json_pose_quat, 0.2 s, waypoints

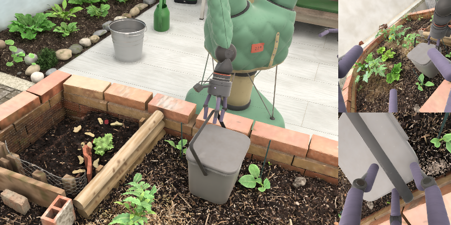R 473 -387 239, 36 -26 -90, -77 -62 -13, 56. L 512 25 518, 29 -95 -7, -96 -29 -5, 102. Camera 1373 -901 1034, -75 28 -60, 33 94 3
{"right": {"position": [0.473, -0.387, 0.239], "rotation": [0.038, 0.873, -0.432, 0.224], "gripper": 0.056}, "left": {"position": [0.512, 0.025, 0.518], "rotation": [0.394, 0.577, -0.450, 0.556], "gripper": 0.102}}

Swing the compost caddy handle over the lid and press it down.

{"right": {"position": [0.444, -0.419, 0.215], "rotation": [-0.015, 0.777, -0.594, 0.208]}, "left": {"position": [0.512, 0.026, 0.518], "rotation": [0.393, 0.577, -0.450, 0.557]}}
